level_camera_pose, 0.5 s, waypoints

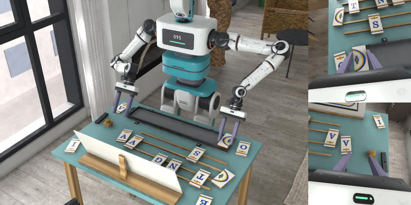R -232 1082 1653, -30 83 -48, -84 0 54, 70. L 325 1125 1431, -28 85 -44, -84 0 55, 54. Base. Camera 1168, -2 52 85, 100 4 0
R442770663470583452416500554070 L581781608472585456416500555054 B500500500

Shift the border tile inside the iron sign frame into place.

L580786608472585456416500555069
